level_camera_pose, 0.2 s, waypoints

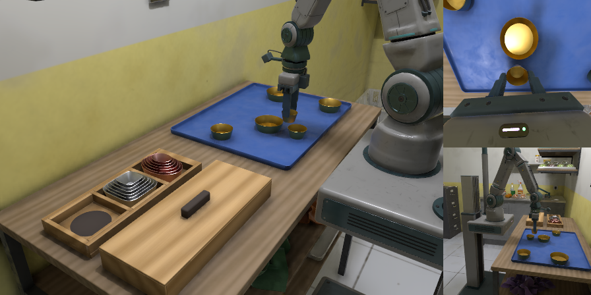R 204 452 1072, 0 100 0, 50 0 87, 47. Base. Camera 540, 0 48 88, 100 0 0
R551613518500600500550500587047 B500500500

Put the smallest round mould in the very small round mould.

R557613515500600500550500587041
